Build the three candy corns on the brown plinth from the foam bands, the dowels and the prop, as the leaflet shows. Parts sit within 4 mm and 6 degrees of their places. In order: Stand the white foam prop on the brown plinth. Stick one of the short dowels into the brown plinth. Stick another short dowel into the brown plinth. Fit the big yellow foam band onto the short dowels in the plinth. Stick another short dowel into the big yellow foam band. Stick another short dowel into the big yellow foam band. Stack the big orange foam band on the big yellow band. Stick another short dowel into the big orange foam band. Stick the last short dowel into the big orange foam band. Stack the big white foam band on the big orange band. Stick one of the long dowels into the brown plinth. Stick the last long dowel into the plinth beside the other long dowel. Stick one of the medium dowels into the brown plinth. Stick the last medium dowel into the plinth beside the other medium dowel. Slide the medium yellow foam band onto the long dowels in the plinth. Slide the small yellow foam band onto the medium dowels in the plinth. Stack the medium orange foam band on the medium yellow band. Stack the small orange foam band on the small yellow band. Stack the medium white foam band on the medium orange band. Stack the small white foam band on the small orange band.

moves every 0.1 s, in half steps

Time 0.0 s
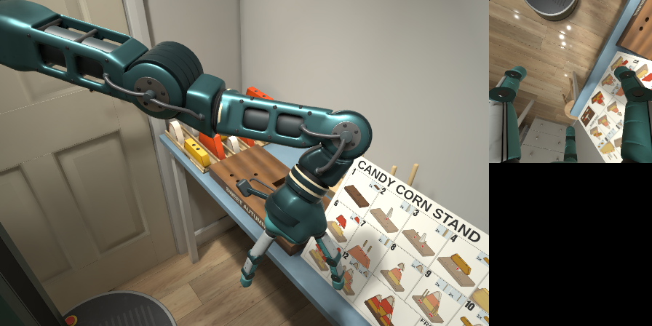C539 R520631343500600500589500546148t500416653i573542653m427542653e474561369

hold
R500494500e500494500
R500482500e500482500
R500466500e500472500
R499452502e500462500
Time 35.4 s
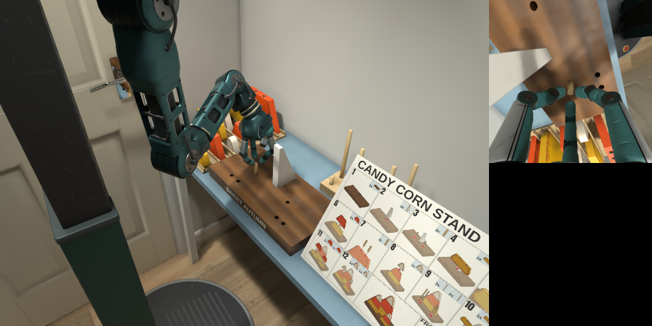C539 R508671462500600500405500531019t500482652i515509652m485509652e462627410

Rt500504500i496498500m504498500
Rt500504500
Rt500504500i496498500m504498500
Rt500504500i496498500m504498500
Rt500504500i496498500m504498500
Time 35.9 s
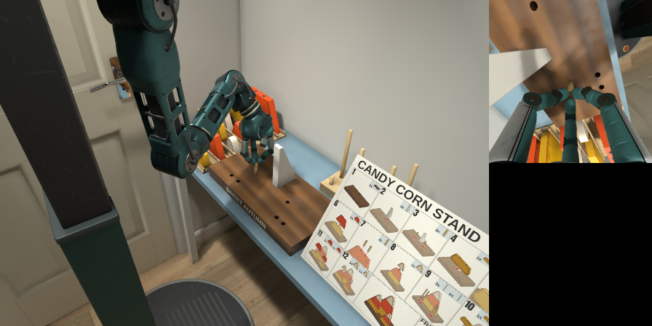C539 R508671462500600500405500531007t500488652i510506652m490506652e462627410

Rt500504500i496498500m504498500
Rt500504500i496497500m504498500
Rt500504500i496497500m504498500
Rt500505500m504498500
Rt500503499i496497498m504498498
Rt500505497i493496496m507496496
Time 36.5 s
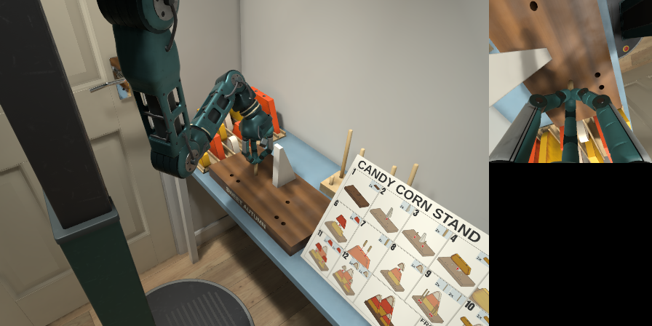C539 R508671462500600500405500531000t500492653i507504653m493504653e462627410

Rt500505497m507496496
Rt500505498
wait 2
R500506500
R499514499
R497520497
R496524496
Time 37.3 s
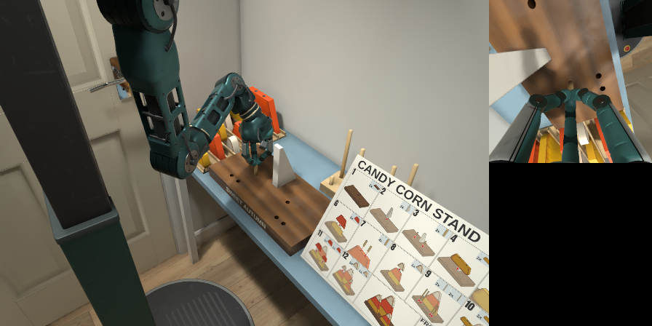C539 R508673462501600500405501531000t500492653i507504653m493504653e462627410

R494532495t500508496i489494494m510494494
R494542495t500509496i488493494m511493494
R497546497t500509495i487492493m513493493
R500546497t500510495i486492492m514492493
R498540496t500511494i485491491m515492491
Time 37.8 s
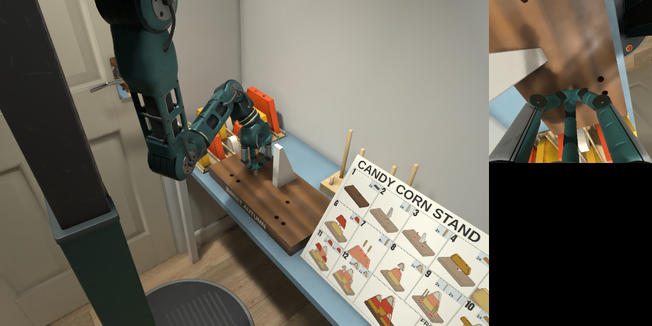C539 R508678462501600501405501531000t500493653i507504653m494504653e461627409

R497534494i484491491m516491491
R497532494497500503500t500512494i483490490m517490490
Rt500513493i482490489m518490489
Rt500514492i481489488m519489488
Rt500515492i480488487m520489487
Rt500515491i479488486m521488486
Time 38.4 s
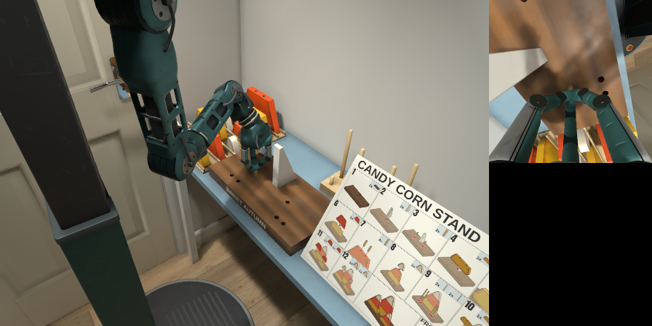C539 R508678462501600501405501531000t500494652i506504653m494504652e461627409

Rt500516491i478487485m522487485
Rt500517490i477487484m523487484
R498524496i476486483m524486483
R500518497t500518489i475486482m525486482
R503510497t500519488i474485481m525485481
R504504498i473485480m526485480
R503496500t500520487i472484478m527484479
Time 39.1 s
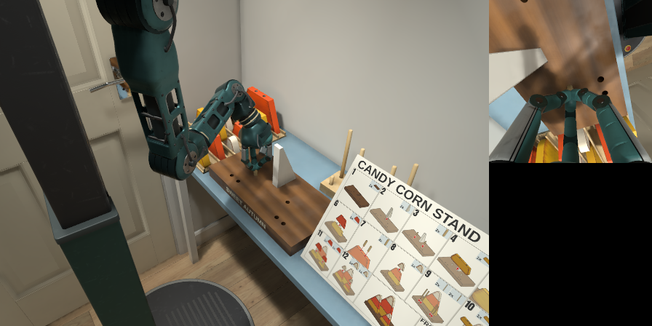C539 R508678462500600500405500531000t500494652i506504653m494504653e461628409

R503488500
R503486500t500515491i480488485m520488485
R500488500t500505497i492495495m508495495
R500490500t500494500i505503499m495503499
R500490500t500497500i502501500m498501500
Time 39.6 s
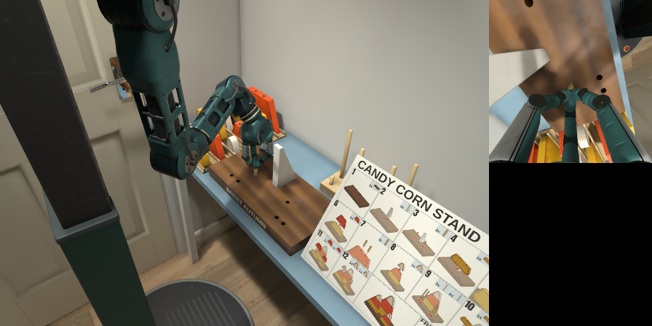C539 R508675462500600500405500531000t500493652i506504653m494504653e461627410

R500490500t500493500i506504500m494504500
R500492500t500497500i503502500m497502500
R500494500t500494500i505503500m495503500
R500496500
hold
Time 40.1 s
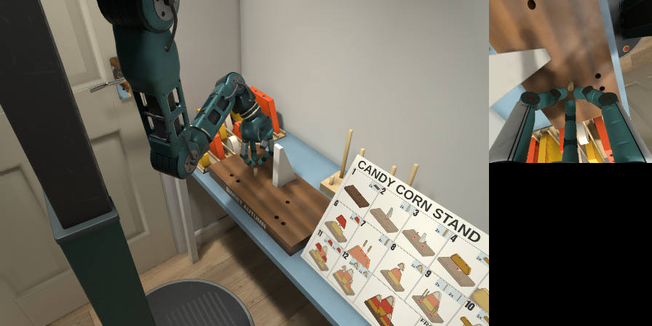C539 R508672462500600500405500531014t500484652i513507652m487507652e462627410

hold
hold
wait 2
R513482512
R527464524500498497500i501501500m499501500
R551452530498496496500
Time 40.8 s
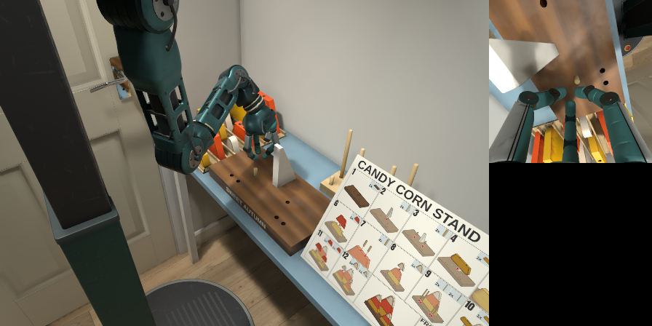C539 R512667466501600500405501530017t500483652i514508653m486508652e464627414

R572448528497496494500t500499500
R587450515496496496500
R595456497496496499500
R598464482497496497500i501500500m499500500
R598472468497496497500t500499500
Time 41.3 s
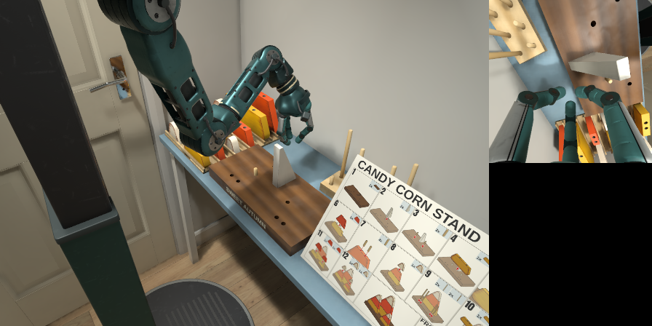C539 R537655466504600496404504526019t500482652i515509653m485509652e476623426

R596478455
R593484447497500497500i501501500m499501500
R588490442497500497500
R587494438t500499500
R583500433498498496500
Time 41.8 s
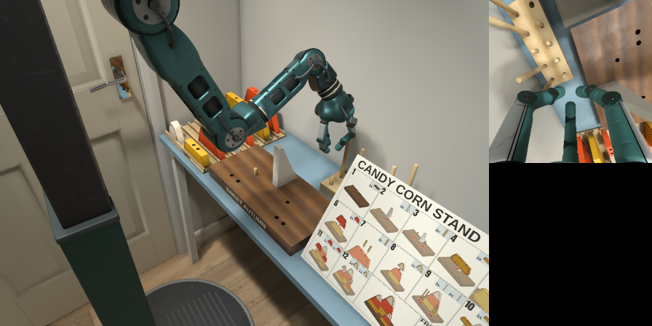C539 R560652452504600495403505525021t500481652i516509653m484509652e489620426

R581506430
R578514430500500494500
R575522427501500493500
R568538432502500491500
R561552437502500491500
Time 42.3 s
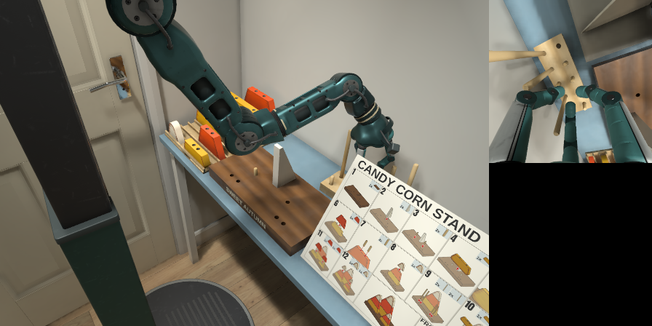C539 R583659431509599495404510525022t500480652i516510653m483510652e498617419

R546570450502500491500
R530580468501500493500
R514570485501500496500
R504552496
R500528500500500497500
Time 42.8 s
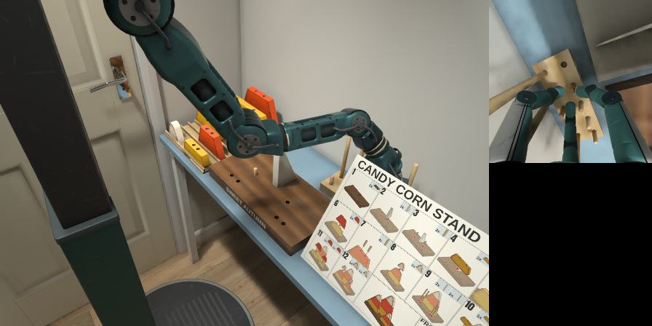C539 R589676424513599496404513525022t500480652i516510653m483510652e501616416

hold
hold
hold
hold
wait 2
R500516500
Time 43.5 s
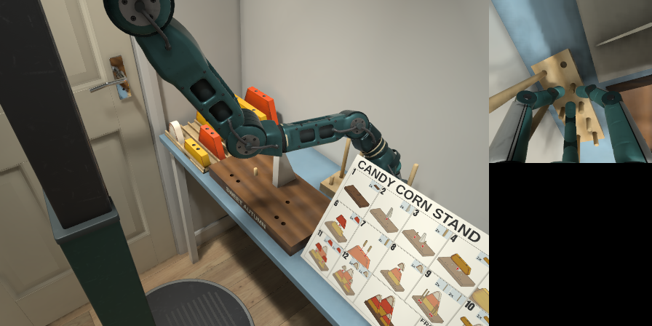C539 R589676424513599496404514525022t500480652i516510653m483510652e500617416

R500532500
R500534500501500501500
R500526500
R500512500
hold
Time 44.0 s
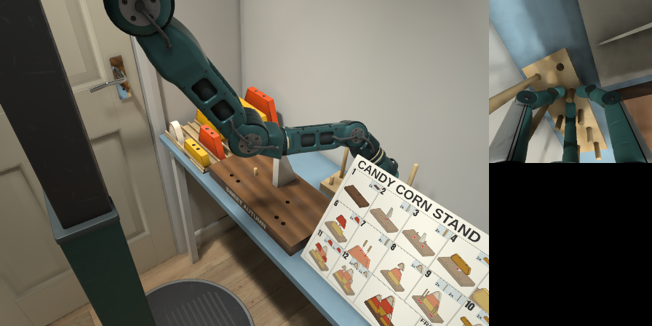C539 R589683424513599497404513525022t500480652i516510653m483510652e501616416

hold
Rt500504500i495497500m504498500
hold
Rt500504500i495497500m504498500
Rt500504500i497498500m504498500
Rt500501500i498499499m501499500
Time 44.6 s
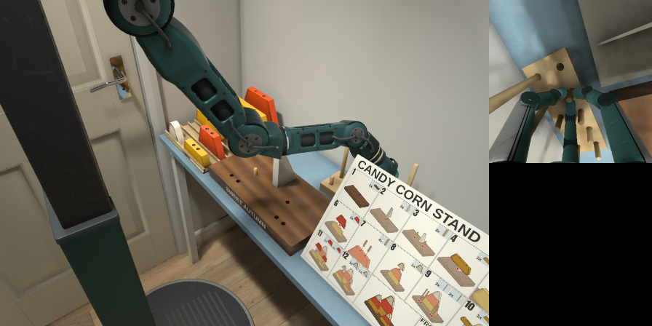C539 R589683424513599497404513525011t500485652i511507653m488507652e501616416

Rt500508496i488493493m511494494
Rt500516491i479488485m521488486
Rt500521488i474485480m526485480
R500492500t500522486i473484478m527484478
R500476500t500522486i472484478m528484477
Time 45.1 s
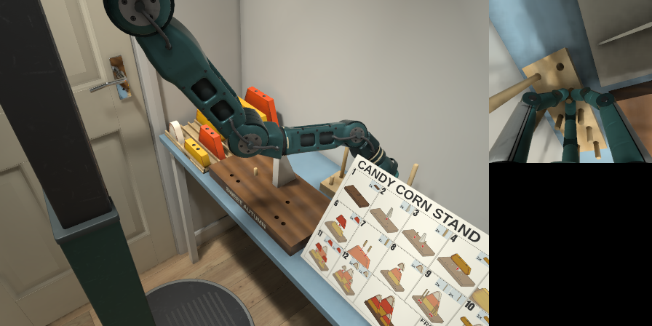C539 R589683424513599497404513525005t500488651i508505651m490506651e501616416

R500466500i473484478
R500466500t500522486m528483477
R500476500t500523486i472484477m529483476
hold
hold
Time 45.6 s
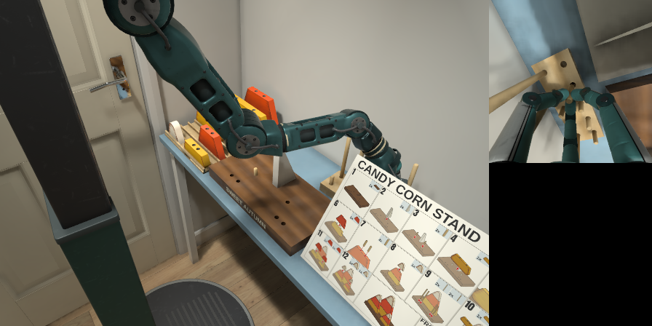C539 R589676424513599497404513525005t500488651i508505651m490506651e500617415

hold
R497476503497502500500
R491450510
R474432525497506500500
R458426537494510500500
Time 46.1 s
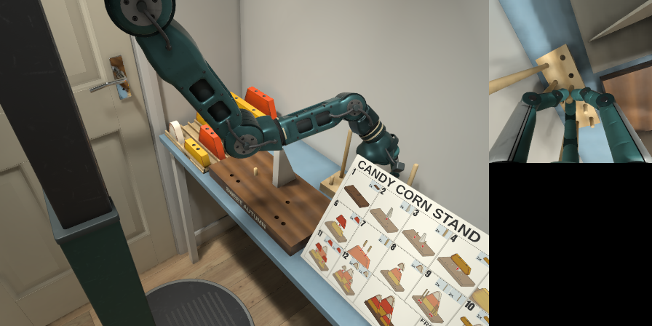C539 R585664428513599494405514528005t500488651i508505651m490506651e498617417

R440432545492514500500
R423446549492514500500
R408468541494514503500
R401490525500514503500
R398514507503510503500
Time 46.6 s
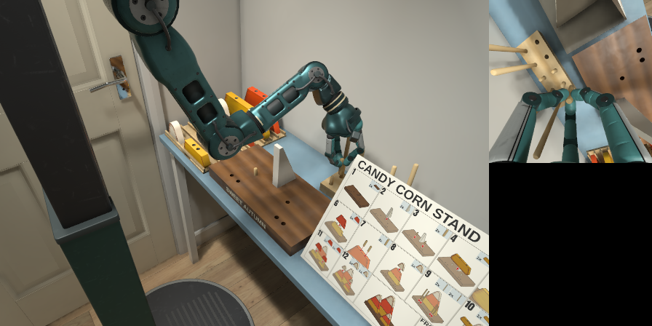C539 R562655438512599489409515539005t500488651i508505651m490506651e487622421

R399534489507508504500
R403546479510508504500
R408552476511508502500
R414556478511508502500i473484478m528482476
R423554483509510502500
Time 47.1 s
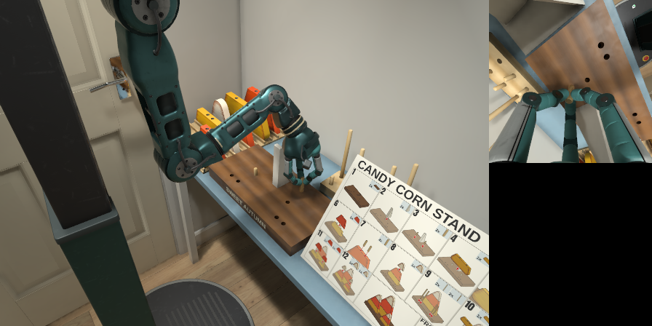C539 R536668432510600497412510547005t500488651i508505651m490506651e464627408

R443546491506508503500
R466536496503506500500
R484520499m528482476
Rm528482476
Rm528482476
R500500500m528482476
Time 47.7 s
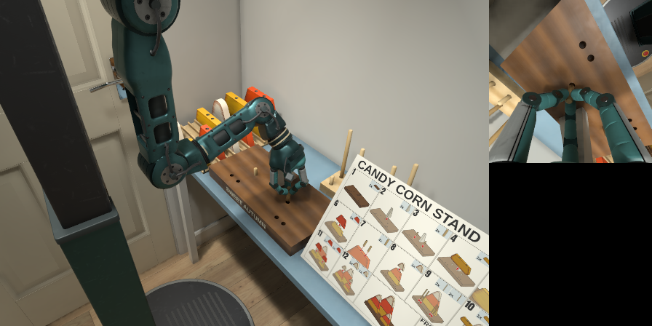C539 R530674432509600499414509550005t500488651i508505651m490506651e456627403

Rm528482476
Rm528482476
Rm528482476
Rm528482476
Rt500523485m528482476
Rm528482476
Rm528482476
R500502500m528482475
R500506500m529481475
R500508500m529481475
R500510500t500524485i472484477m529481475
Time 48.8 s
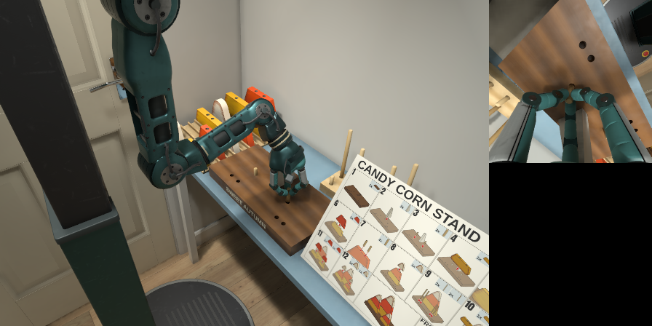C539 R530676432509600499414509550005t500488651i508505651m490506651e456627403

R497516500m529481474
R496520499m529481474
Rm529481475
R497510500m529481475
Rm529481475
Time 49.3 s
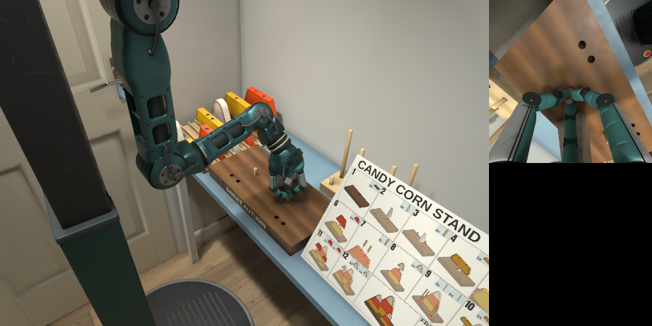C539 R529678432510599499414509550005t500488651i508505651m490506651e455627403

Rm529481475
Rm529481475
Rm529481475
Rm529481475
R500512500m529481475
R499518501499500501500m529481475
R497524500t499524484i472484478m529481475
R496526499m529480475
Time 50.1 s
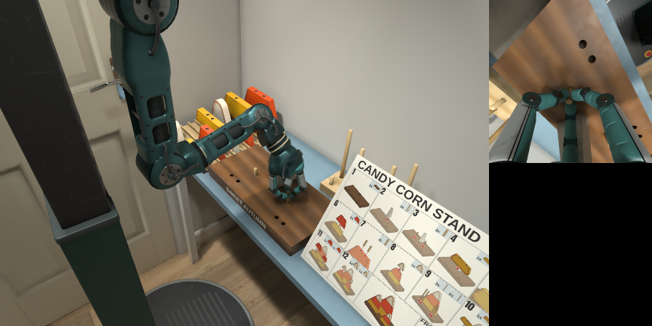C539 R530679432510599499414510550005t500488650i508505651m490506651e455627403

R497528497t499524484i472483477m529480474
R499530499t499525484i471483476m530480473
R497528500t499526483i470482475m531479472
R496526499i470482474m531479471
R496524499m531479471
